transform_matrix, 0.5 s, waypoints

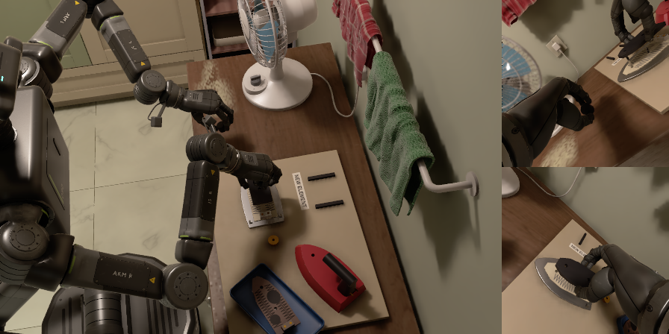R 518 2 88, 3 0 -100, 100 1 3, 45, tips 15 16 124, 24 76 125, 7 77 126, -10 43 56, -22 42 51. L 455 215 72, 36 -8 -93, -90 21 -37, 20, tips 15 -29 124, 23 -62 126, 6 -65 126, -10 -41 64, -21 -39 58. Camera 422 -836 1343, 6 58 -82, 98 -19 -6
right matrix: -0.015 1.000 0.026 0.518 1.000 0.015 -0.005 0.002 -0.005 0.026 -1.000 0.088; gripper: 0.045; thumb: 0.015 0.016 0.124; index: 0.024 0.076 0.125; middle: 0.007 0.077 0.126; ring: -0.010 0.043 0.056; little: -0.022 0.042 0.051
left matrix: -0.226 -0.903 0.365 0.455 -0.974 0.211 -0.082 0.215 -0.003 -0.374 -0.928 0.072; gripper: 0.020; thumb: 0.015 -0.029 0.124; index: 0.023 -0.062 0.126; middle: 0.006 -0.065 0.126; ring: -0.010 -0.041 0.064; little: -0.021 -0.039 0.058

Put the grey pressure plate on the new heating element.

right matrix: -0.002 0.999 0.036 0.519 1.000 0.002 -0.006 0.004 -0.006 0.036 -0.999 0.086; gripper: 0.030; thumb: 0.016 0.031 0.122; index: 0.023 0.070 0.124; middle: 0.006 0.069 0.123
left gripper: 0.017; thumb: 0.015 -0.031 0.124; index: 0.023 -0.061 0.125; middle: 0.006 -0.063 0.125
